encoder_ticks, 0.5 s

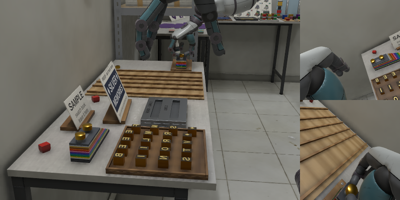R joints 100 87 -90 111 77 -38 11, 636 -478 66, 1 1 -100, 95 32 1, 8, tips 23 37 133, 26 77 135, 9 54 86. L joints 61 95 -24 127 72 -70 50, 580 468 292, 0 0 -100, -98 -20 0, 119, tips 22 14 152, 30 -130 154, 6 -130 154. Torso joints 441. Base. Camera 544 1115 415, 14 -93 -34, -99 -15 0
3190,3034,1026,3314,2919,1615,2171,8,23,37,133,26,77,135,9,54,86,2739,3131,1779,3492,2871,1247,2615,119,22,14,152,30,-130,154,6,-130,154,441,0,0,2048

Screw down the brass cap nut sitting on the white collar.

3158,3011,1053,3404,2560,1400,2818,0,25,46,130,28,70,132,9,54,79,2738,3131,1778,3492,2871,1248,2615,119,22,14,152,30,-130,154,6,-130,154,441,0,0,2048
